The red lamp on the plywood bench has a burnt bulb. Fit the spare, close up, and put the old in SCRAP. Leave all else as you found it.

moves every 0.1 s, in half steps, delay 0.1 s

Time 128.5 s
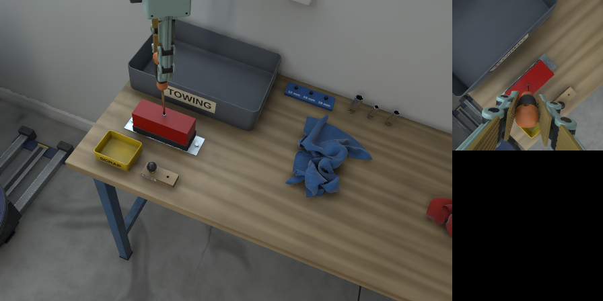C553 R486636408499600500532501405032e387489400

R497492499499436498500
R500500500500420500500
R500500500501418502500
R502500499501420502500
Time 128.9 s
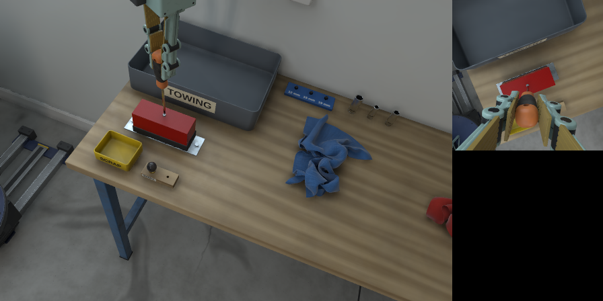C553 R486635408500600500565500424032e386487400

R502502499500420500500
R500500500500418500500
R499498498500418500500
R499500498500418500500
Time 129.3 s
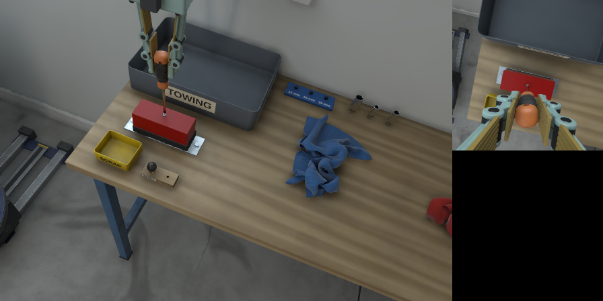C553 R486635408500600500597500474032e387488400

R500500500500418500500
R500500500500418500500
R500498500500418500500
R500498500500418500500
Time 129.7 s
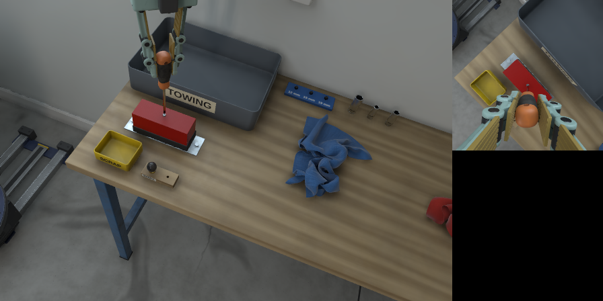C553 R486635408500600500594500533032e386488400

R500500500500418500500
R502500499500418500500
R502500499500418500500
R500500500500418500500
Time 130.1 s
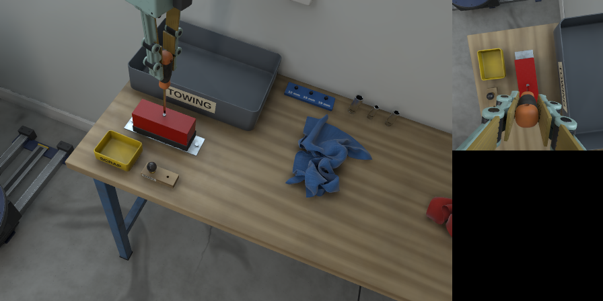C553 R486635408500600500552500585032e386488400

R500500500500418500500
R500500500500418500500
R500498500500418500500
R501500502500418500500
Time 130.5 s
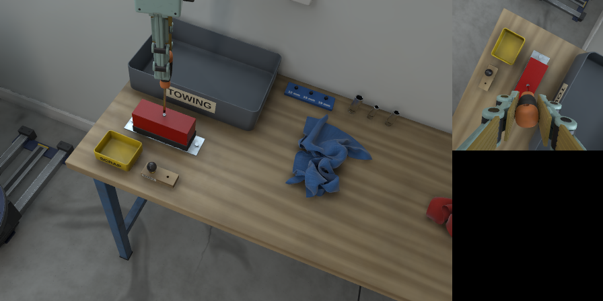C553 R486635408500600500494500600032e387488400

R501500502500418500500
R500500500500418500500
R500500500500418500500
R500498500500418500500
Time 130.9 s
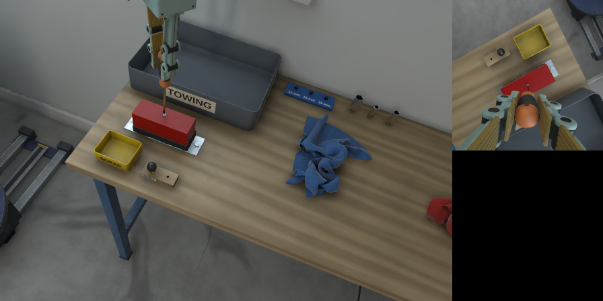C553 R486635408500600500439500579032e387488400

R500500500500418500500
R500500500500418500500
R501500502500418500500
R501498502500418500500
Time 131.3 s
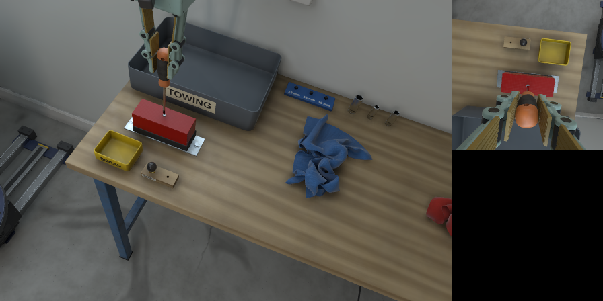C553 R486635408500600500405500531032e387488400

R500498500500418500500
R500500500502420499500
R500508500502444499500
R500514500
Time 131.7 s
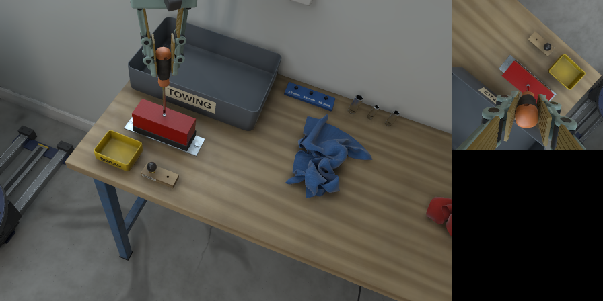C553 R486635408500600500404500473032e387488400

R500512500500524500500
R500506500500560500500
R500504500500578500500
R500504500500584500500
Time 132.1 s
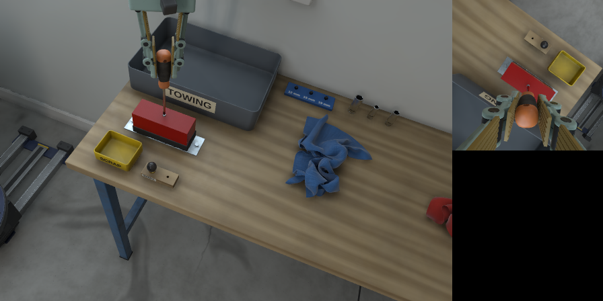C553 R486637408500600500401500488032e387489400

R500504500500584500500
R499504498500584500500
R499504498500584500500
R499504498500584500500
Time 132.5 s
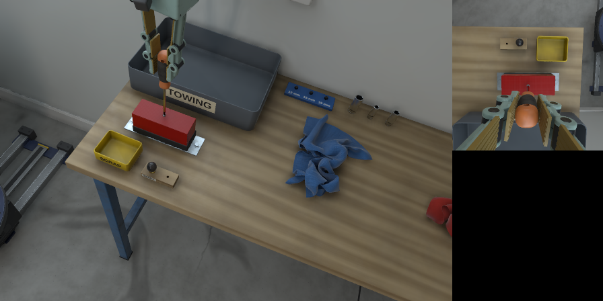C553 R486637408500600500415500553032e387488400

R500504500500584500500
R500504500500584500500
R500504500500584500500
R500504500500584500500
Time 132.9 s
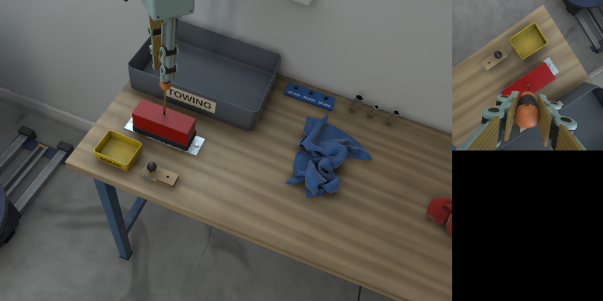C553 R486637408500600500461500592032e387489400

R500504500500584500500
R500504500500584500500
R498504501502584499500
R498504501502584499500
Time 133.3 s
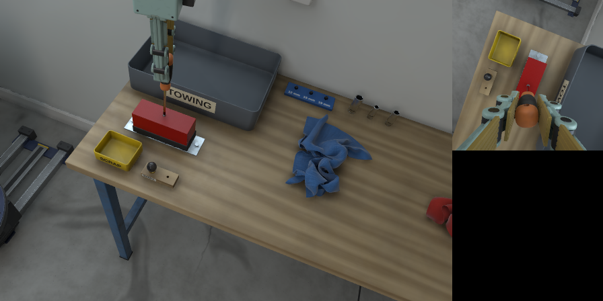C553 R486637408499600500520501598032e388489400

R500504500502584499500
R500504500500584500500
R500504500500584500500
R498504501502584499500
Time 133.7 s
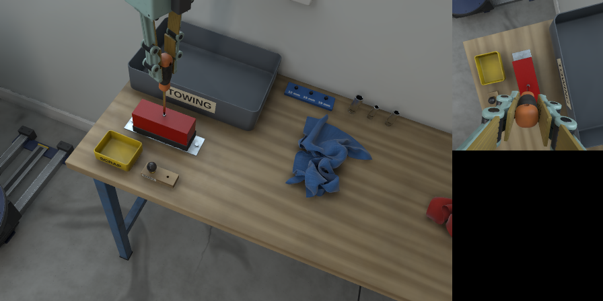C553 R486637408499600500572501569032e388489400

R500504500502584499500
R500504500500584500500
R501504502500584500500
R501504502499584498500
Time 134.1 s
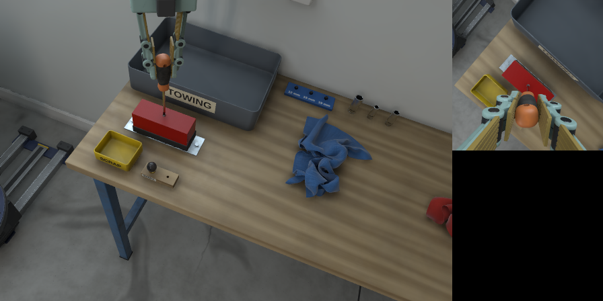C553 R486637408499600500597501524032e388489400

R498504501501584497500
R500504500501584497500
R502504499502584499500
R503504501500584500500
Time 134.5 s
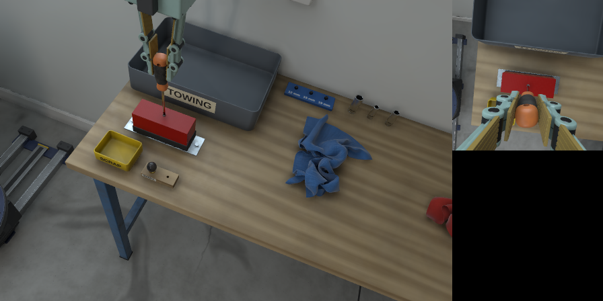C553 R486637408500600500590500457032e387488400

R503504501500584500500
R500504500499584498500
R500504500499584498500
R500504500499564498500
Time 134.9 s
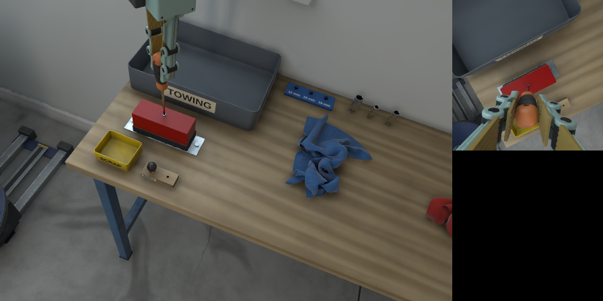C553 R486637408499600500557500418032e387489400

R500504500499532498500
hold
hold
R502502499
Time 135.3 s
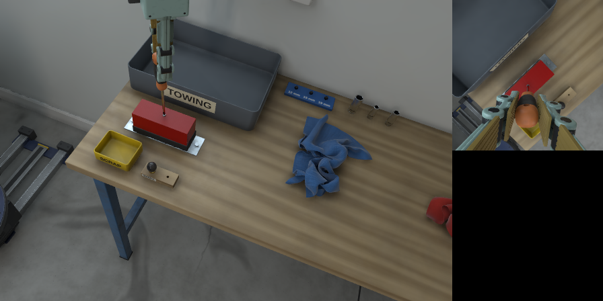C553 R486637408500600500531500405032e387488400

R502496499
R500488500500494500500
R500488500500466500500
R500494500499436498500
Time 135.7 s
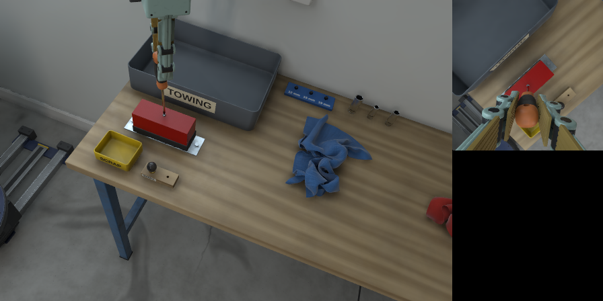C553 R486636408500600500535501406032e387488400

R500500500499422498500
R500500500500418500500
R500498500500418500500
R501500497500418500500
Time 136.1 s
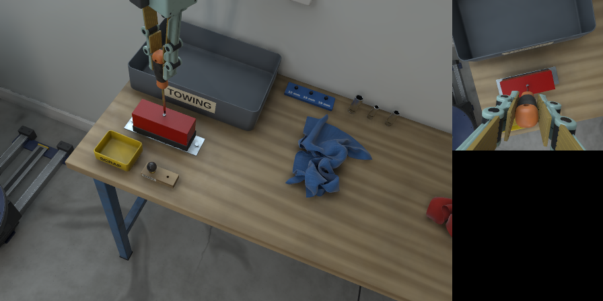C553 R486635408500600500580500440032e386487400

R499500498500418500500
R500500500500420500500
R500500500498420501500
R500500500498418501500
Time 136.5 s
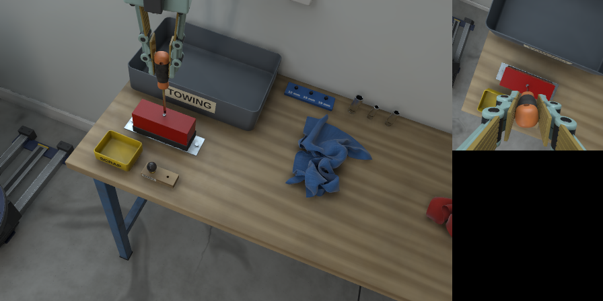C553 R486635408500600500600500496032e386487400

R500500500500418500500
R502500499500418500500
R502498499500418500500
R500500500500418500500
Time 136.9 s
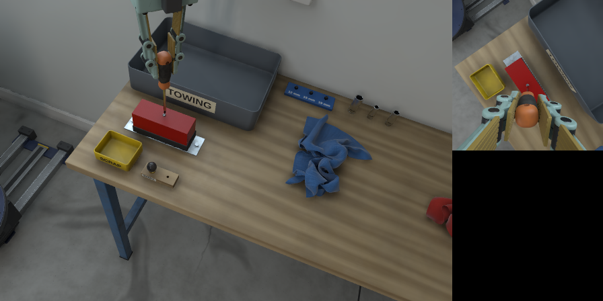C553 R486635408500600500588500547032e386488400

R500500500500418500500
R500500500500418500500
R500498500500418500500
R500500500500418500500
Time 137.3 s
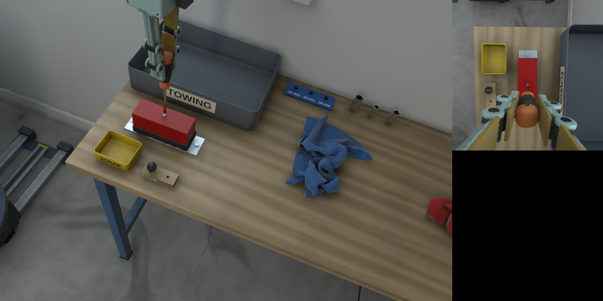C553 R486635408500600500539500592032e386488400

R500500500500418500500
R502500499500418500500
R500500500500418500500
R500498500500418500500
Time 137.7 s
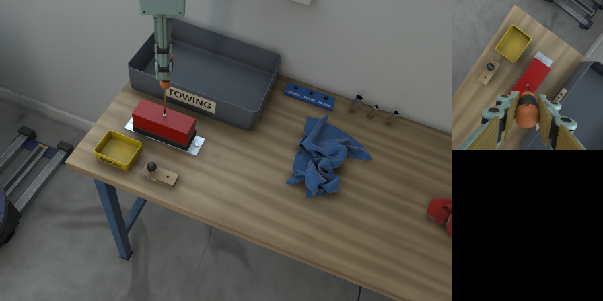C553 R486635408500600500480500598032e387488400

R500500500500418500500
R500498500500418500500
R501500502500418500500
R501500502499418498500
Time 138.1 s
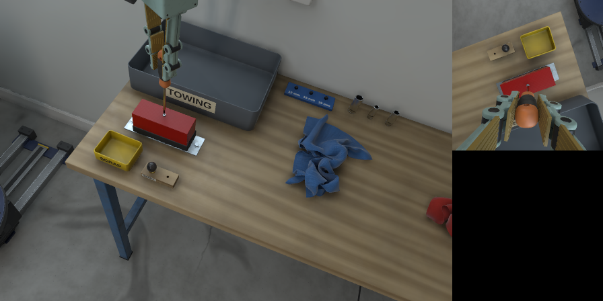C553 R486635408500600500428500569032e387488400

R500500500499418498500
R500500500500418500500
R500498500500418500500
R500500500500418500500
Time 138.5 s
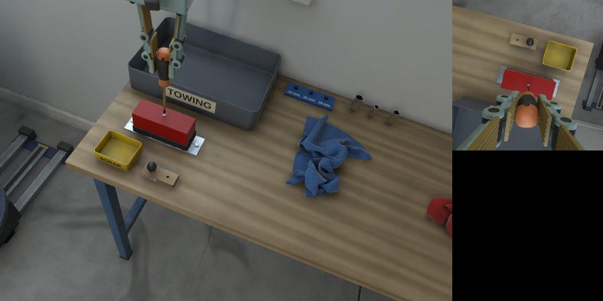C553 R486635408500600500401500516032e387488400

R498500501500420500500
R498506501500446500500
R500514500
R500512500500522500500
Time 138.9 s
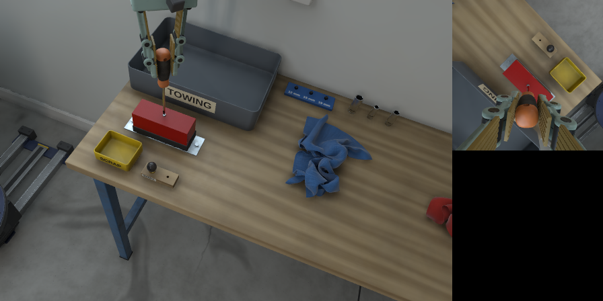C553 R486636408500600500404500471032e387488400

R500506500500558500500
R500504500500578500500
R500504500500584500500
R502504499501584502500
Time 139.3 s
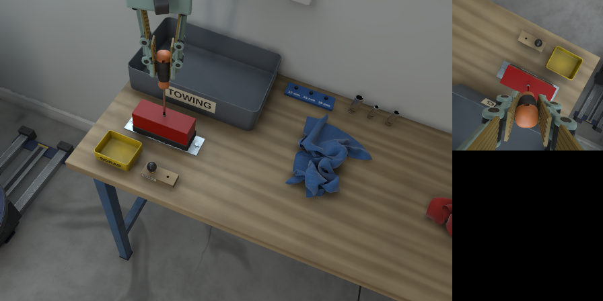C553 R486637408500600500400500503032e387488400

R500504500500584500500
R500504500500584500500
R500504500500584500500
R500504500500584500500
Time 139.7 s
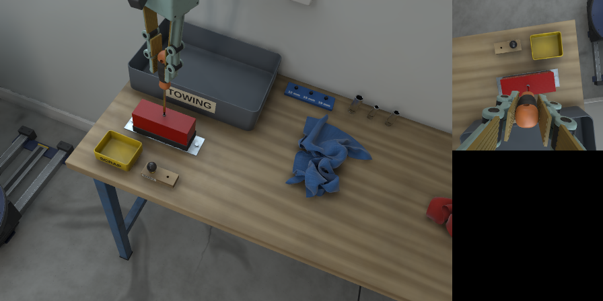C553 R486637408500600499424500565032e388489400

R499504498502584499500
R497504499502584499500
R500504500500584500500
R501504502500584500500
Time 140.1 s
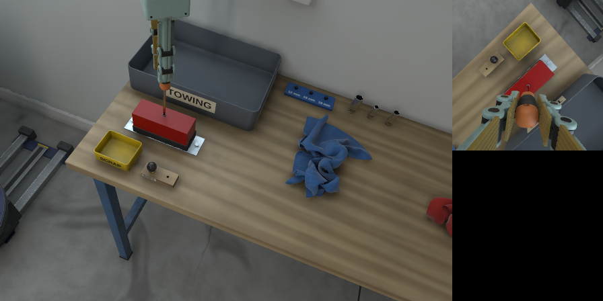C553 R486637408500600500475500597032e387488400

R500504500500584500500
R499504498502584499500
R500504500502584499500
R500504500500584500500
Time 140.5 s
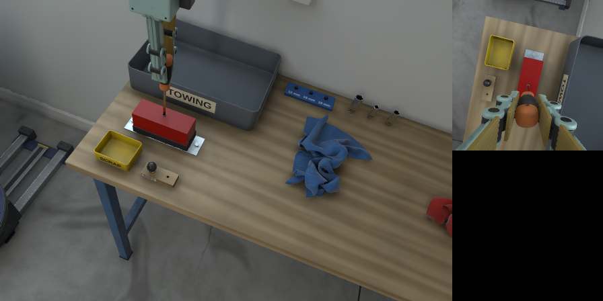C553 R486637408500600500534500594032e387488400

R498504501500584500500
R500504500500584500500
R500504500502584499500
R500504500500584500500
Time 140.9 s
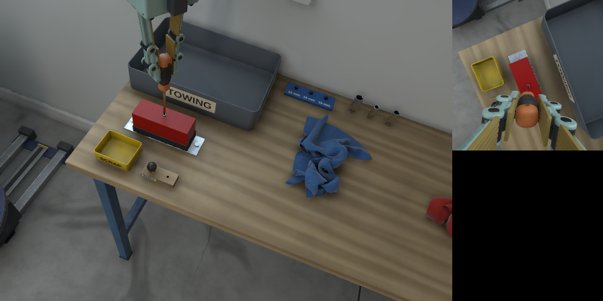C553 R486637408500600500581501558032e387489400

R500504500500584500500
R501504502500584500500
R500504500499584498500
R500504500499584498500
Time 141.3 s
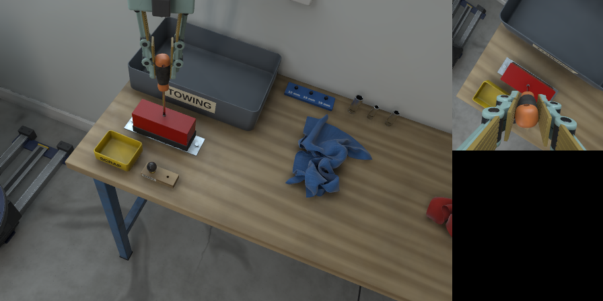C553 R486637408499600500600501501032e388489400

R500504500500584500500
R500504500500584500500
R500504500499584498500
R500504500499584498500
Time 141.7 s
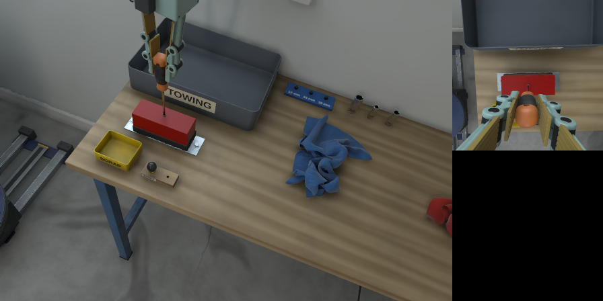C553 R486637408499600500583501444032e388489400

R500504500500584500500
R503504501500584500500
R500504500499564498500
R500504500499532498500
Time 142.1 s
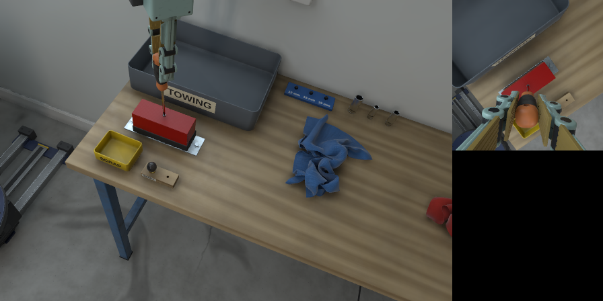C553 R486637408500600500538500407032e387489400

R502504499500508500500
R502504499
hold
R498498501
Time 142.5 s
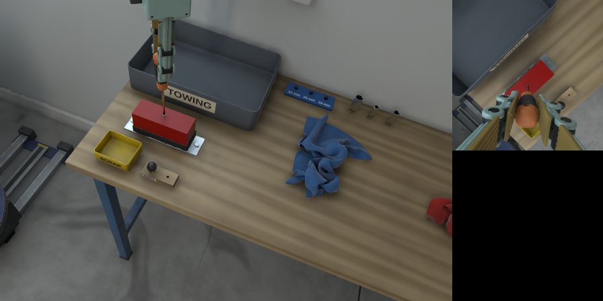C553 R486637408499600500531501405032e388489400

R500490500
R502488499500480500500
R500492500500446500500
R500498500500424500500
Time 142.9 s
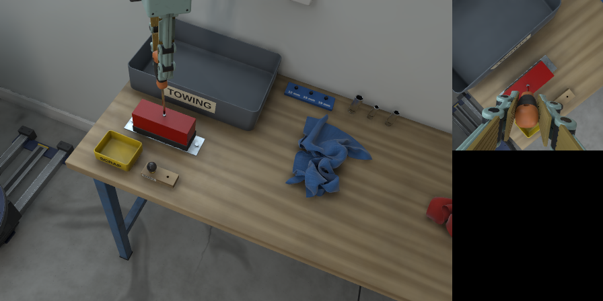C553 R486635408500600500541500409032e387488400

R500500500500418500500
R499498498500420500500
R499500498500420500500
R500500500500418500500
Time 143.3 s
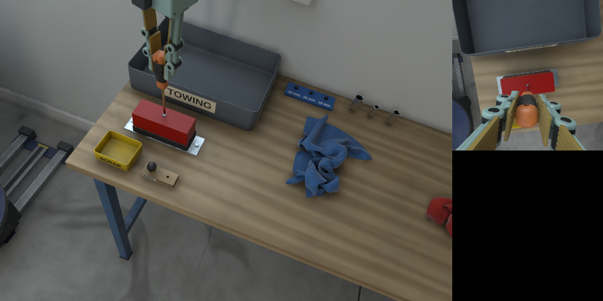C553 R486635408500600500585500447032e387488400

R500500500500418500500
R500500500500418500500
R500500500500418500500
R502500499500418500500
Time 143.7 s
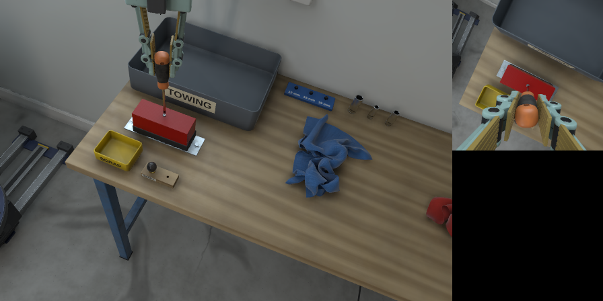C553 R486635408500600500600500505032e386488400

R502500499500418500500
R499498498500418500500
R500500500500418500500
R500500500500418500500
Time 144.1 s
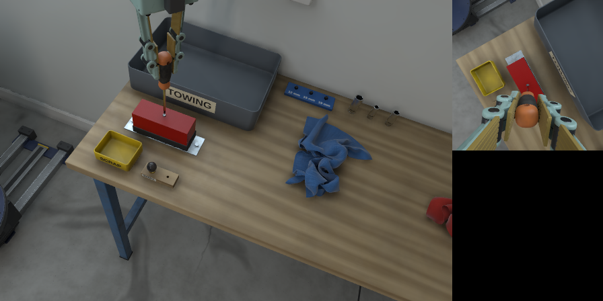C553 R486636408500600500579500561032e387488400

R502500499500418500500
R500498500500418500500
R500498500500418500500
R500500500500418500500
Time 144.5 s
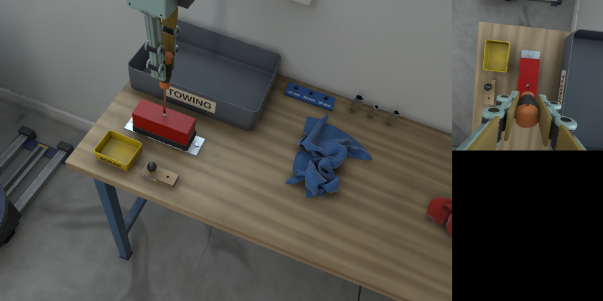C553 R486635408500600500531500595032e387488400

R500500500500418500500
R500500500500418500500
R501500502500418500500
R501500502500418500500
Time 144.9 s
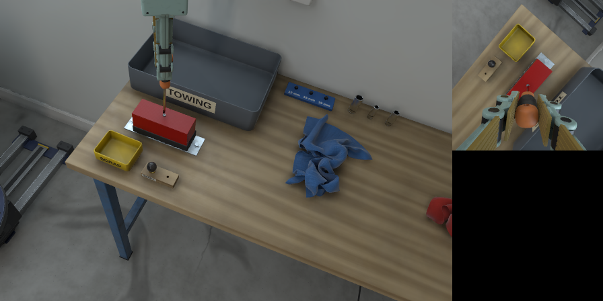C553 R486635408500600500471500596032e387488400

R500500500500418500500
R500498500499418498500
R500500500499418498500
R500500500500418500500
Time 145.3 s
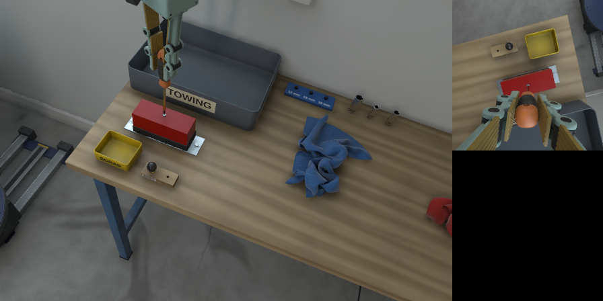C553 R486635408500600500422500562032e387488400

R500500500500418500500
R500498500500418500500
R500498500500418500500
R501500502500418500500
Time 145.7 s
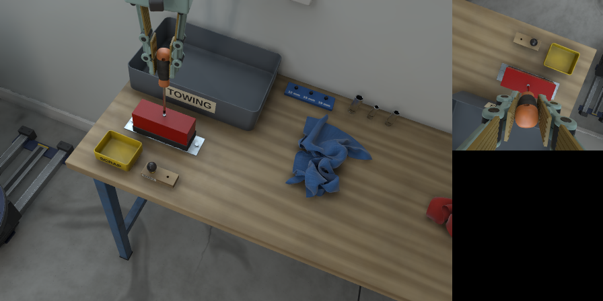C553 R486635408500600500400500507032e387488400

R501504502500434500500
R498512501500466500500
R499514498500504500500
R500510500500546500500
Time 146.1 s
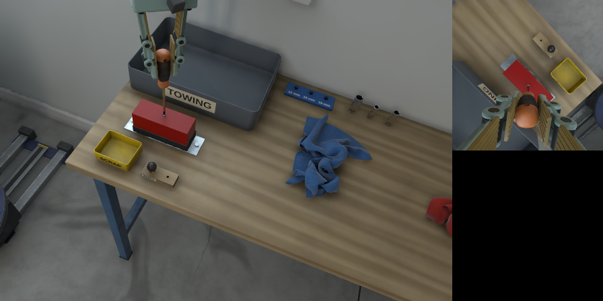C553 R486637408500600500405500470032e387488400

R500504500500572500500
R500504500500582500500
R502504499500584500500
R502504499501584502500
